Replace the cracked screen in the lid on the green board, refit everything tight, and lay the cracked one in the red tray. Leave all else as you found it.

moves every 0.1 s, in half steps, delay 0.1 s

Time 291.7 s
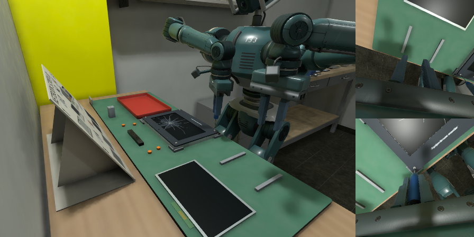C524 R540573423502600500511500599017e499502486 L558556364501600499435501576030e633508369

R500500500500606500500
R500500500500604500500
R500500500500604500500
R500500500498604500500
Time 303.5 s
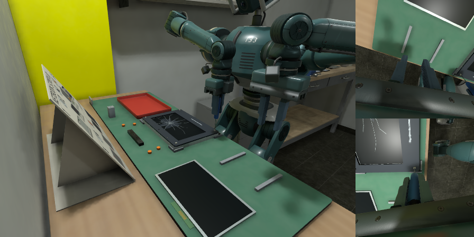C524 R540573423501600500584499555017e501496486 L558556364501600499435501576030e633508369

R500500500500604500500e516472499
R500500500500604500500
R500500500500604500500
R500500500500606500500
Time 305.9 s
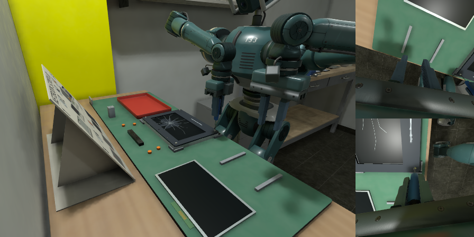C524 R540574423501600500554500584017e500500485 L558556364501600499435501576030e633508369

R500512500502392500500
R500512500502392500500
R500512500502394498500
R500512500500394498500
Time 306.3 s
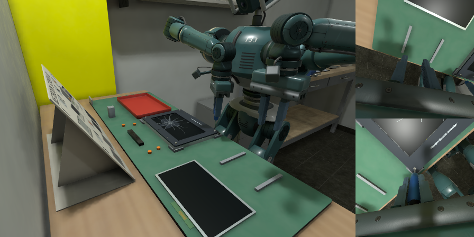C524 R540574423501600500478500598017e498505485 L558556364501600499435501576030e633508369

R500512500500392498500e494518500
R500512500500392500500
R500512500500394500500
R500510500502392500500
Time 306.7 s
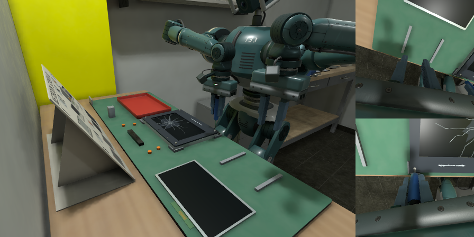C524 R540574423501600500421501562017e498506485 L558556364501600499435501576030e633508369

R500510500502392500500
R500510500500400500500
R500510500500438498500
R500510500500476498500
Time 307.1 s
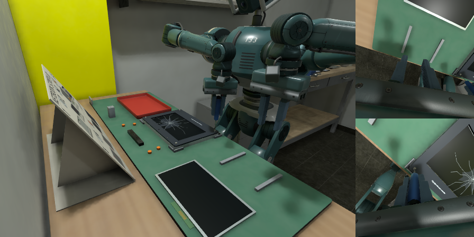C524 R540574423501600499401501484017e497510485 L558555364501600499435501576030e633508369

hold
hold
R502500500
R502490500500506500500
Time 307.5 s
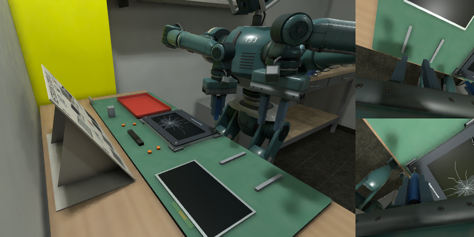C524 R540574423501600499402501480017e497510485 L558555364501600499435501576030e633508369

R500488500500542500500
R500494500500582498500e502484502
R498500500500602498500
R498500500500604500500
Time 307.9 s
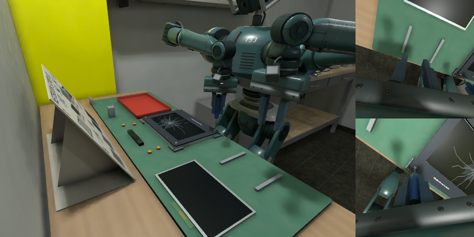C524 R540573423502600500405502530017e497507486 L558555364501600499435501576030e633508369

R500498500500604500500
R500500500500604500500
R500500500500604500500
R500500500500604500500e506478502
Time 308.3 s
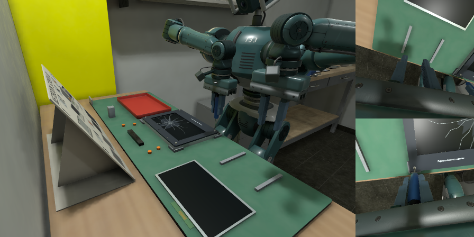C524 R540573423501600500445501584017e498505486 L558556364501600499435501576030e633508369

R500500500500606500500
R500500500498604500500
R500500500498604500500
R500500500500604498500
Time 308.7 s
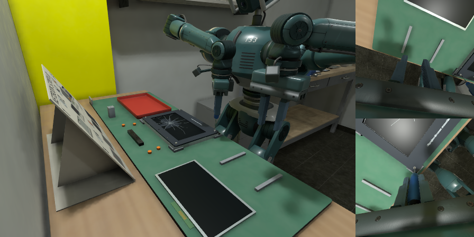C524 R540573423501600500530500595017e500500486 L558556364501600499435501576030e633508369

R500500500500604498500
R500500500500604500500e514474500
R500500500500606500500
R500500500500606500500
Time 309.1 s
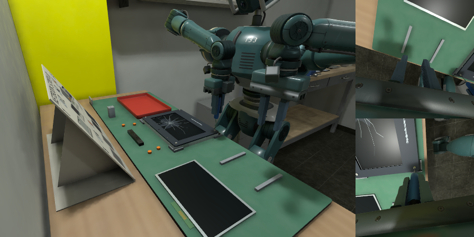C524 R540573423502600500589499546017e502495486 L558556364501600499435501576030e633508369

R500500500500604500500
R500500500500604500500
R500500500500606500500
R500500500500606500500e524468499
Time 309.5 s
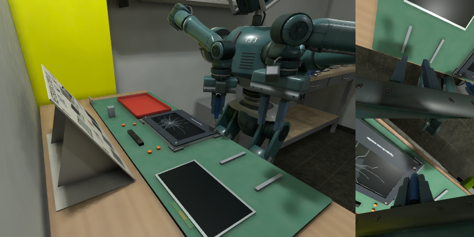C524 R540573423502600500595498469017e505490486 L558556364501600499435501576030e633508369

R500500500500604500500
R500498500500604500500
R500498500500604500500
R500502500500598500500
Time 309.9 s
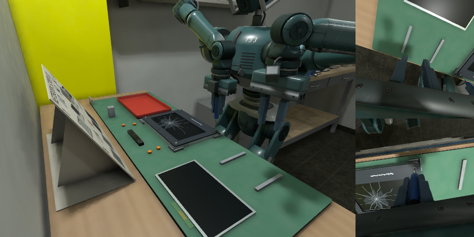C524 R540573423501600500554499416017e509485485 L558556364501600499435501576030e633508369

R500512500500562500500
R500520500500514500500e492516494
R498514500500456500500e470534499
R498516500500412500500
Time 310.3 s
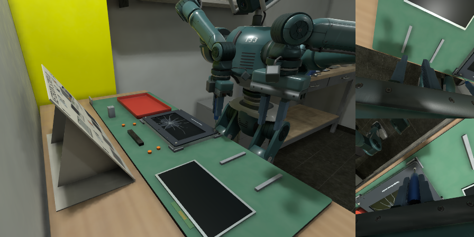C524 R541574423501600500525499403017e512483485 L558555364501600499435501576030e633508369

R500516500500390500500
R500516500500386500500
R500516500500386500500
R500516500500386498500
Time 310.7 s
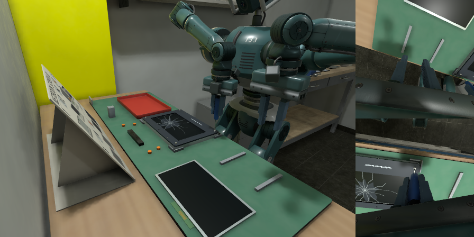C524 R540574423501600500591499459017e505492485 L558556364501600499435501576030e633508369

R500516500500386498500
R500516500500386500500
R500516500500386500500e488526498
R500516500500386498500
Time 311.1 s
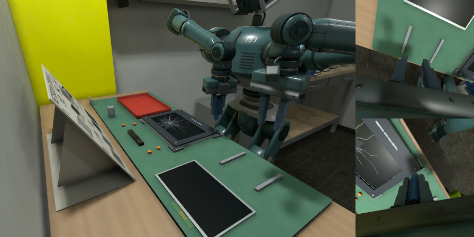C524 R540574423501600500592499540017e502497485 L558555364501600499435501576030e633508369

R500516500502386498500
R502516500500386500500
R502516500500386500500
R502516500502386498500
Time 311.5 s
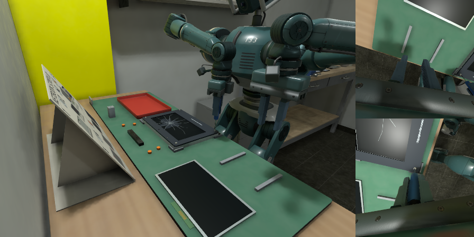C524 R540574423500600499532501595017e499501485 L558555364501600499435501576030e633508369

R500516500502388498500
R502516500502388498500
R502516500502386498500e494518500
R500516500502386498500e494518500
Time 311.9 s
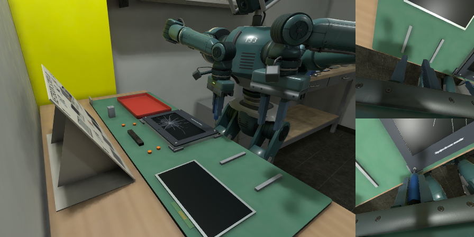C524 R540574423501600500452501588017e498505485 L558555364501600499435501576030e633508369

R500516502502386498500
R502514502502394500500
R502514502502432500500
R500514502502472498500
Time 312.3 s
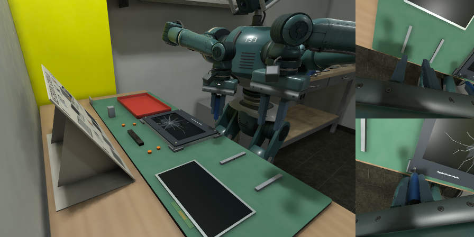C524 R540574423501600499408501540017e497507485 L558556364501600499435501576030e633508369

hold
hold
R502498502
R498484500502500500500
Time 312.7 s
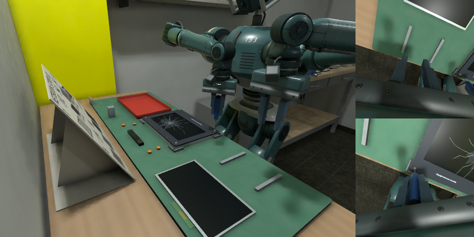C524 R540574423501600499406502535017e497508485 L558556364501600499435501576030e633508369

R477480485500508500500
R455488471500518500500
R435496458500526500500
R418498449498532500500
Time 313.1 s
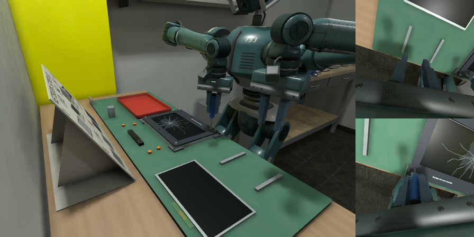C524 R534571419502600500410501543017e497507485 L558555364501600499435501576030e633508369

R412496445498536500500
R410496445500536500500
R416498447500534502500
R426498452500530502500
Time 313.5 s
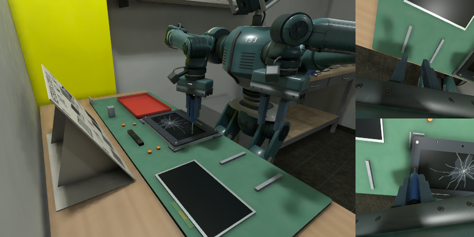C524 R513571406502600501426501568017e501511480 L558556364501600499435501576030e633508369

R443498464498522502500
R459498473498516502500
R477498485
R494500494
